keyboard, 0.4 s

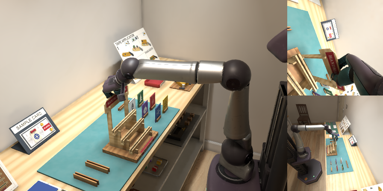R -128 563 1039, 18 83 53, -97 5 24, 1, tips 14 38 124, 23 57 125, 6 52 125, -10 42 58, -22 41 53. Base. Camera 796, -1 47 88, 100 2 0

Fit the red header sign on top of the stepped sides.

> f1 s1 x1 thumb 1 -3 1 middle 0 3 2
